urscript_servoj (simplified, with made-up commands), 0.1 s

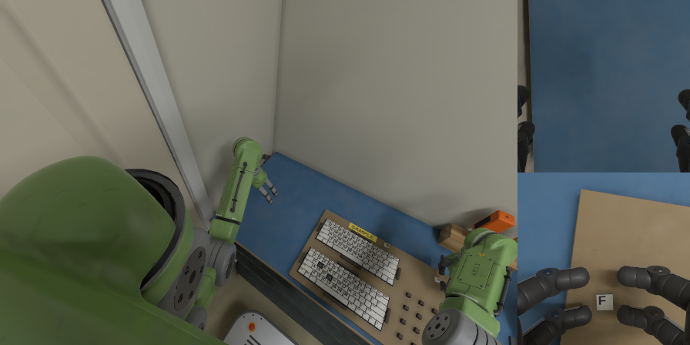R joints 14 22 38 28 137 100 -53, 607 -378 35, 4 -22 -97, -99 -17 0, 21, tips 18 -18 131, 18 18 131, -18 19 131, -18 -18 131. L joints 21 -22 70 66 50 -127 116, 489 331 134, 21 0 -98, 0 -100 0, 126, tips 18 74 147, 18 -74 147, -18 -74 147, -18 74 147. Torso joints 800. Base. Camera 98 45 794, 53 38 -75, 58 -81 0
right: servoj([0.2378, 0.3820, 0.6674, 0.4874, 2.3971, 1.7388, -0.9248])
right: rq_move(213)
right: set_thumb([0.018, -0.018, 0.131])
right: set_index([0.018, 0.018, 0.131])
right: set_middle([-0.018, 0.019, 0.131])
right: set_ring([-0.018, -0.018, 0.131])
left: servoj([0.3615, -0.3926, 1.2237, 1.1437, 0.8662, -2.2231, 2.0237])
left: rq_move(0)
left: set_thumb([0.018, 0.074, 0.147])
left: set_index([0.018, -0.074, 0.147])
left: set_middle([-0.018, -0.074, 0.147])
left: set_ring([-0.018, 0.074, 0.147])
set_torso([0.800])
set_base([0.000, 0.000, 0.0000])

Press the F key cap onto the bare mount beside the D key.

right: servoj([0.2375, 0.3811, 0.6680, 0.4883, 2.3968, 1.7390, -0.9241])
right: rq_move(214)
right: set_middle([-0.018, 0.018, 0.131])
right: set_ring([-0.018, -0.019, 0.131])
